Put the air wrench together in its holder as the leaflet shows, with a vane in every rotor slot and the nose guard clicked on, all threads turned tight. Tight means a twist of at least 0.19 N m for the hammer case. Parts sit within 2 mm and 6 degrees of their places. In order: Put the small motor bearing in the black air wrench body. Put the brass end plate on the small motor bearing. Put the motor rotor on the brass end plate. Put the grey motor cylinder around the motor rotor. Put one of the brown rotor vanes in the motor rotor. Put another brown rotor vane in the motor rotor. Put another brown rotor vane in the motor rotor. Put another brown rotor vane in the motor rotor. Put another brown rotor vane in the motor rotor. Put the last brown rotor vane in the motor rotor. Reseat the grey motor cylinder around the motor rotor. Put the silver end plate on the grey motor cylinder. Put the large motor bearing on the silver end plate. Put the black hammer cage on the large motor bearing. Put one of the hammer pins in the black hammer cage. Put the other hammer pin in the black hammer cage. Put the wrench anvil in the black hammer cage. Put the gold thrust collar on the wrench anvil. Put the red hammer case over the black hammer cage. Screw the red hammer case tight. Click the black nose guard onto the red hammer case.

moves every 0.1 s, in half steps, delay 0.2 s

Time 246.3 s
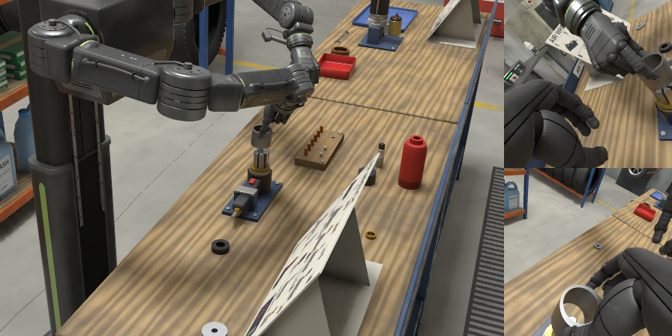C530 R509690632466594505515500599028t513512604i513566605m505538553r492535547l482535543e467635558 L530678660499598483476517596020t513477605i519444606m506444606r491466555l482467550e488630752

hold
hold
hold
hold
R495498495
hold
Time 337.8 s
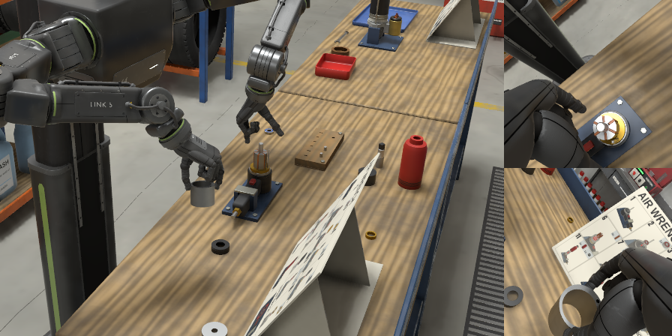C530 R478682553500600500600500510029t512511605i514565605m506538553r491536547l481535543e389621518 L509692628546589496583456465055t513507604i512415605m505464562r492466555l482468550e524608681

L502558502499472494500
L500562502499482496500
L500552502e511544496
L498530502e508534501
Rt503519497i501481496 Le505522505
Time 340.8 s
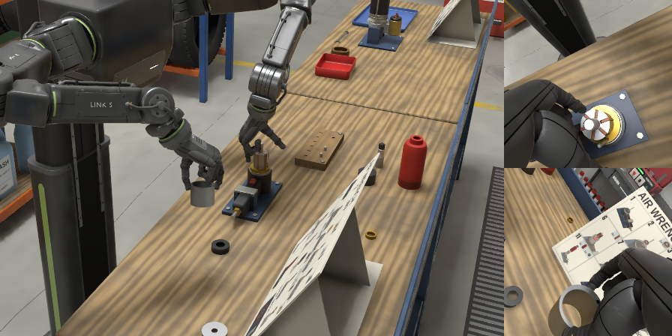C530 R478682553500600500600500510029t513511605i513565605m506538553r491536547l481535543e389622518 L510700628550587507587451488055t513507604i512414605m505464562r492466555l482468550e526614681

L499442504
L500460502
L499478504502500500500
Le497492493
hold
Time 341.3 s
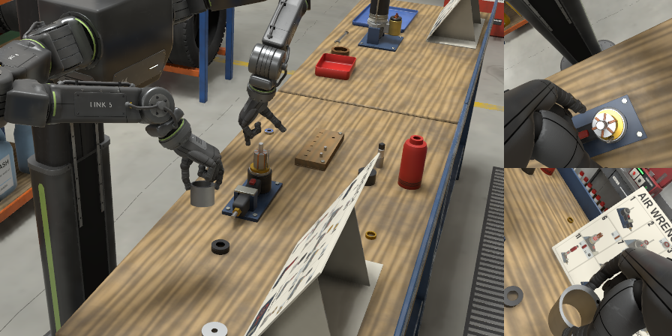C530 R478682553500600500600500510029t513511605i513565605m506538553r491536547l481535543e389622518 L510690628550587507587452488055t513507604i512414605m505464562r492466555l482468550e525610684

L498500502
hold
hold
L502500502499486504500
L506500501501472506500
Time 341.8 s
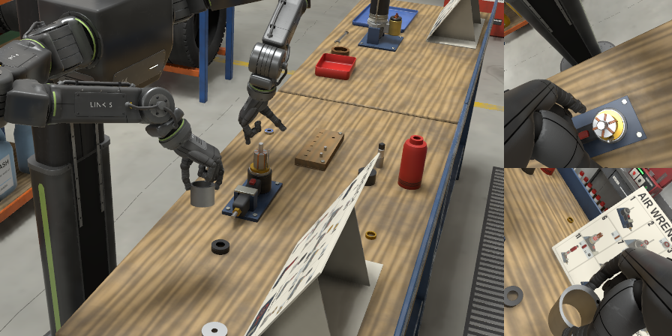C530 R478682553500600500600500510029t513511605i513565605m506538553r491536547l481535543e389621518 L509690628549587508587452487055t513507604i512414605m505464562r492466555l482468550e524609683

L508502501500462510500
L508502501502458511500
L508502501503458509500
L508502501505458507500
L508502501505458507500e502504502
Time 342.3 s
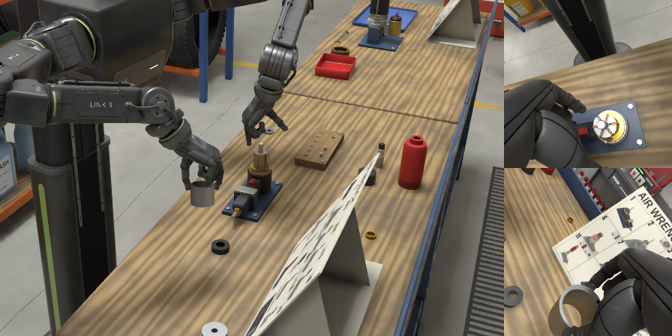C530 R478682553500600500600500510029t513511605i513565605m506538553r491536547l481535543e389621518 L511691628542589518590457506055t513507604i512414605m505464562r492466555l482468550e525611685

L506504501505458505500e501502504
L506504503506458503500
L508506503508458501500
L508510501508458501500
L508518501510458502500
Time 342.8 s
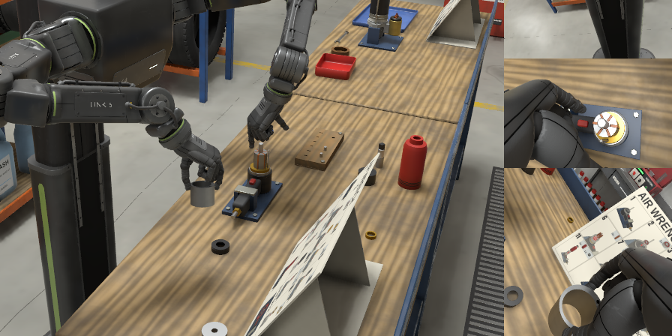C530 R478682553500600500600500510029t513511605i513565605m506538553r491536547l481535543e389621518 L512692629529589535585459534055t513507604i512414605m505464562r492466555l482468550e525612686

L506538501508464499500e503516482
L506558503508470499500e504522476
L502564502e505530481
L500556502502490498500e506538487
L500534502e505530497
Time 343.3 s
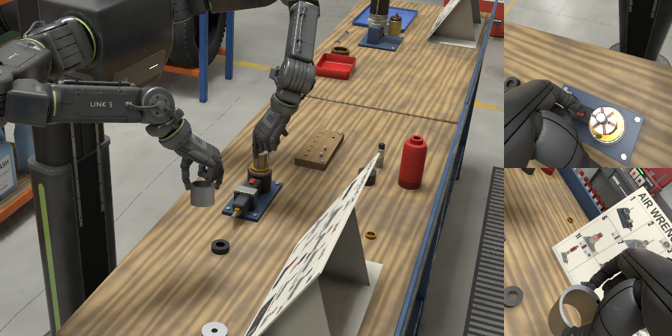C530 R478682553500600500600500510029t513511605i513565605m506538553r491536547l481535543e389621518 L513700629518587546575457551055t513507604i512414605m505464562r492466555l482468550e526616683

hold
hold
hold
L499498504
L501498506
L500500510
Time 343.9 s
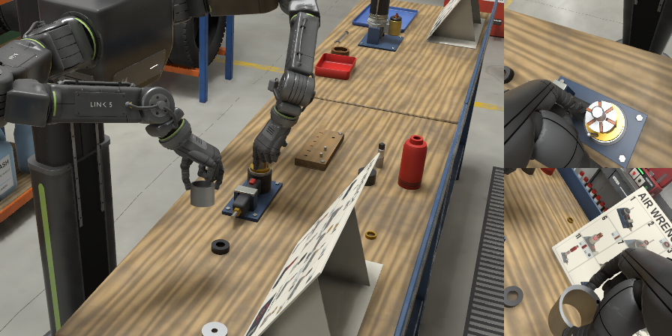C530 R478682553500600500600500510029t513511605i513565605m506538553r491536547l481535543e389621518 L513705629518586547573456552055t513507604i512414605m505464562r492466555l482468550e527619683

L500500510
L500500510
L500498510
L500498510500500502500
Rt500519497 L501498508
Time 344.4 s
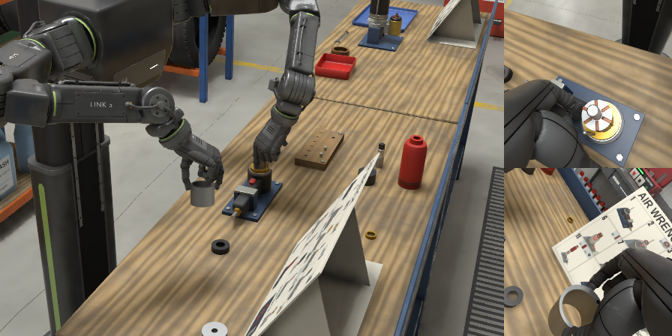C530 R478682553500600500600500510029t513511605i513565605m506538553r491536547l481535543e389621518 L514705630518587547573456552055t513507604i512414605m505464562r492466555l482468550e527619684

hold
hold
hold
L497500495
L494494489500500498500
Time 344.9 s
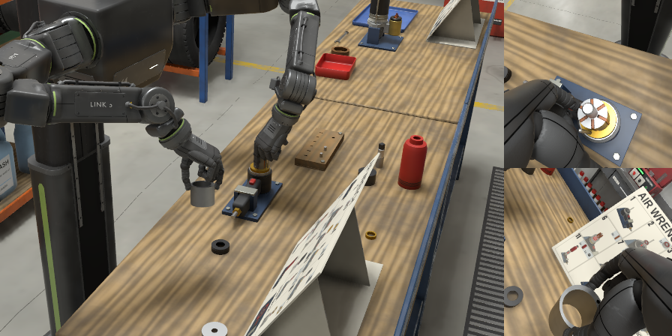C530 R478682553500600500600500510029t512511605i513565605m506538553r491536547l481535543e389621518 L514705631518587547574457552055t513507604i512414605m505464562r492466555l482468550e527620685

L494472487
L496444491
L496426497e494462511
L498424502e492460511
L497446504
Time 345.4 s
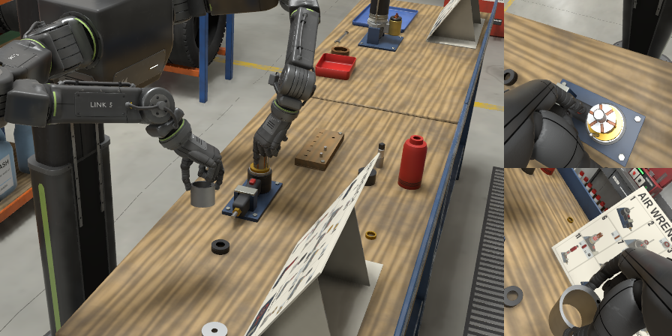C530 R478682553500600500600500510029t512511605i513565605m506538553r491536547l481535543e389621518 L513699629518587547574456552055t513507604i512414605m505464562r492466555l482468550e526618684

hold
L500490502
hold
hold
hold
